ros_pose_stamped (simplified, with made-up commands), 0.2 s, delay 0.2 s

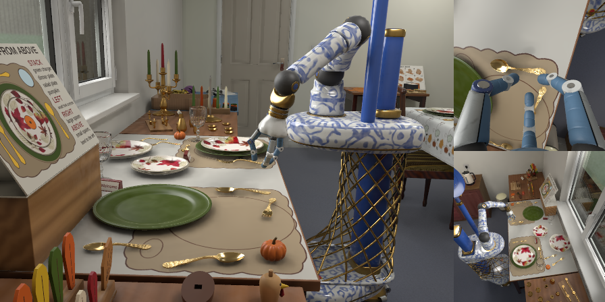R 354 439 110, 22 -12 -97, -87 43 -25, 36, tips 0 -28 147, 22 12 147, -21 12 147. Base. Camera 477 1662 457, -1 -97 -25, -100 0 2
pose: {position: {x: 0.3542, y: 0.4385, z: 0.1100}, orientation: {x: -0.524, y: 0.842, z: -0.109, w: 0.063}}
gripper: {position: 0.0358}
thumb: {thumb_x: 0.0000, thumb_y: -0.0282, thumb_z: 0.1471}
index: {index_x: 0.0217, index_y: 0.0122, index_z: 0.1469}
middle: {middle_x: -0.0213, middle_y: 0.0122, middle_z: 0.1469}
base: {forward: 0.0000, left: 0.0000, turn_left: 0.000}

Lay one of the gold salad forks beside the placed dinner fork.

pose: {position: {x: 0.3430, y: 0.5355, z: 0.0934}, orientation: {x: -0.612, y: 0.790, z: -0.019, w: 0.013}}
gripper: {position: 0.0124}
thumb: {thumb_x: 0.0000, thumb_y: -0.0158, thumb_z: 0.1426}
index: {index_x: 0.0087, index_y: 0.0046, index_z: 0.1412}
middle: {middle_x: -0.0085, middle_y: 0.0045, middle_z: 0.1412}
base: {forward: 0.0002, left: 0.0000, turn_left: 0.000}
